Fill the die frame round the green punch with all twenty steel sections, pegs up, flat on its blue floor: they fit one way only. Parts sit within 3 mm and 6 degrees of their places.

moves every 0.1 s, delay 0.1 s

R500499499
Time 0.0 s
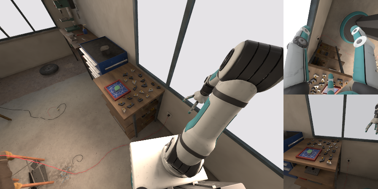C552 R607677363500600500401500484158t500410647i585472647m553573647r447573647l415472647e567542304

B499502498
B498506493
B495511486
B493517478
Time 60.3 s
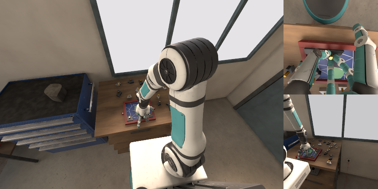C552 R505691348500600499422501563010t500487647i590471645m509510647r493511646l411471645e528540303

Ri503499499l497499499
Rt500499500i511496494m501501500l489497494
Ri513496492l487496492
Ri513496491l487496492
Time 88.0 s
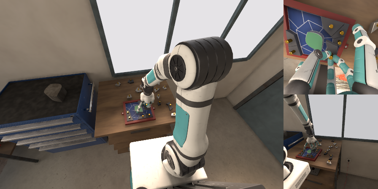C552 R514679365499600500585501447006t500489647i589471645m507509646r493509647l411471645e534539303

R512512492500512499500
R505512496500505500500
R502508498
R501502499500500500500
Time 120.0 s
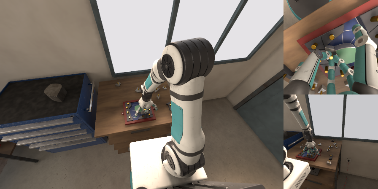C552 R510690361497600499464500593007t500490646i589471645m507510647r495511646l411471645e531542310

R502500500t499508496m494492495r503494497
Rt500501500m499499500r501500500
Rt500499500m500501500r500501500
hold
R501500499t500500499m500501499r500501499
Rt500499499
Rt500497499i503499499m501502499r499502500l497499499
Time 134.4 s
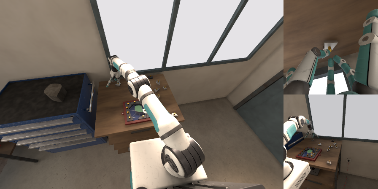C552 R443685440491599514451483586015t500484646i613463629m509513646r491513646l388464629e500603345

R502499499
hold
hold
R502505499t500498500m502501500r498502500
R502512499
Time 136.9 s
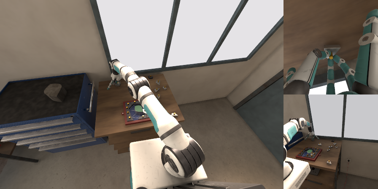C552 R443694440491598515451483586010t500488647i613463629m508511647r492510647l388464629e500607345

Rt500509494i498501502m495493494r505493494l502500502
Rt500515490i494502505m492489491r508489491l504501504
Rt500516490i493503506m491487491r509488491l506502505
Ri494502505l506502505
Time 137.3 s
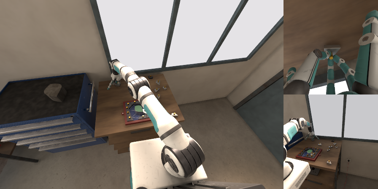C552 R443694440491599515451483586007t500489646i611464631m507510646r493509646l389464630e500607345

Ri494502505l506502505
R502496499i494502505l506502505
R502490499i494502504l506502504
R502481498i494502504l506502504
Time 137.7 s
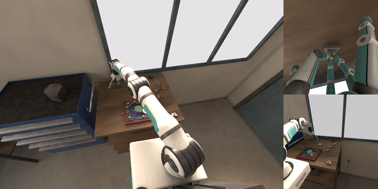C552 R443694440491599515451483586007t500489646i603466637m507510646r493509646l396466637e500607345

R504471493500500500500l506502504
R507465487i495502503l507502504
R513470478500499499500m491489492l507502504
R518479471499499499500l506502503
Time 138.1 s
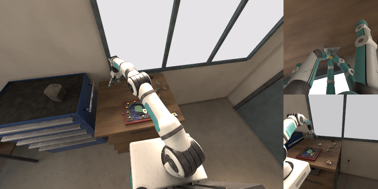C552 R445684437491599515451483586007t500489646i597469642m507509646r493509646l404468641e501595343

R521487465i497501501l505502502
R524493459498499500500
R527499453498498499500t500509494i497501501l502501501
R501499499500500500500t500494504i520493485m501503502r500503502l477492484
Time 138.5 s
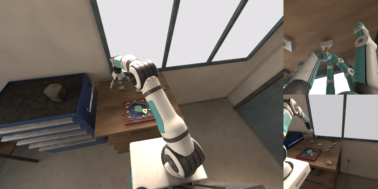C552 R453678423491599514450484585000t500495643i592470644m506506644r494505644l411471645e506573335

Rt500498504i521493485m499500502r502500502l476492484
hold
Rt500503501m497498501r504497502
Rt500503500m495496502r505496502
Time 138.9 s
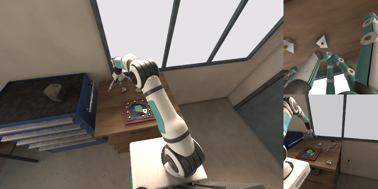C552 R453678423492599513450484585002t500493647i611464631m507507647r493507647l389464631e506573334

Rt500505497i500500501m495495498r506495497l500500501
R502500500499498500500t500502497m496497497r504497496
R505500499498494499500t500495499i500500501m500503497r499504497
R510499498496487496500t500488500m504509498r496509497l500501500
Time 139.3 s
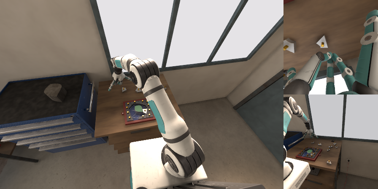C552 R453678423491599513449485585000t500494646i612464629m506505649r494505649l387463629e506574335

R514499498493480494500t500487501m506512500r493513500l499500499
R514505498493480494500i501500499m504508500r496508500l498499498
R511513498495484495500r497504500l497499497
R507515498497490496500i502499498
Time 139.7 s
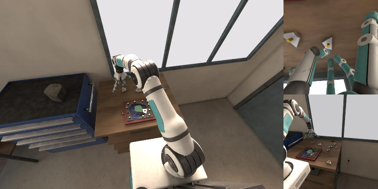C552 R458679422497600503429495570022t500481646i611464631m511515647r489516647l389464631e507578338

R504513498
R502508498500499500500
R501502499
R501499499500500500500
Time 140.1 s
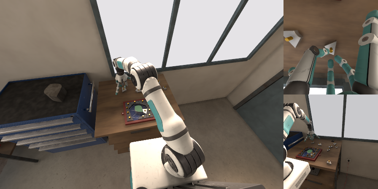C552 R460685422500600500423500563023t500480647i613463629m511516647r488516647l388464630e506581340

hold
hold
hold
R501505500
R501513500
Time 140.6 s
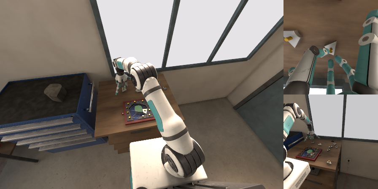C552 R459685422500600500423500563024t500480647i613463629m511516647r488516647l388464630e506582340

R501517500
R501515499
R501510499
R501506499
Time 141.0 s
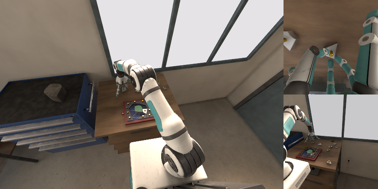C552 R459692422500600500423500563024t500480646i613463629m511516647r488516647l388464630e505585341

R501502499
R501500499
hold
hold
Rt500503500m498496500r502497500l499499499
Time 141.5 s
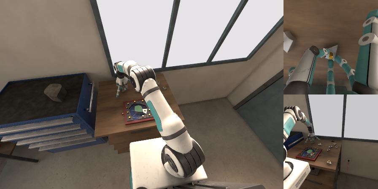C552 R459694422500600500423500563024t500480646i613463629m511516647r488516647l388464630e505586341

Rt500505500m497495500r503496500
Rt500505500m496495499r503496500
Rt500505500m496495499r504495500l499500499
Rt500505500m496495500r504495500
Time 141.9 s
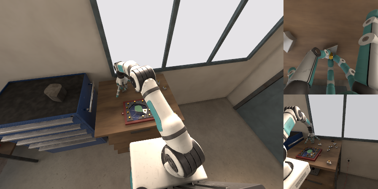C552 R459694422500600500423500563014t500485647i613463629m508511647r491513647l388463630e505586341

Rt500505500m500499500r504495500
Rt500500499m500500499r504495499
Rt500504497i499500500m496495497r503496497
Rt500510494i497501503m493490494r506492494l501500501
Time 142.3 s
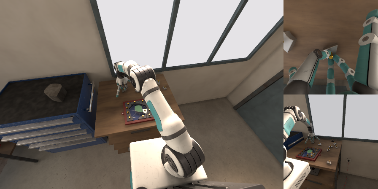C552 R459694422500600500423500563009t500487647i613463629m508511647r493509648l389464631e505586341

Rt500513493i493502506m492489493r506492493l505502504
Ri493503506l507502506
Rt500511494i493503506l506502505
Ri494502505l506502505
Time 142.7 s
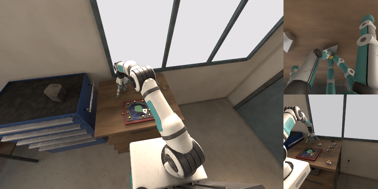C552 R459694422500600500423500563007t500488646i605466636m507509647r493509647l394466635e505586341

Ri495502504m493490494
hold
hold
R501495499
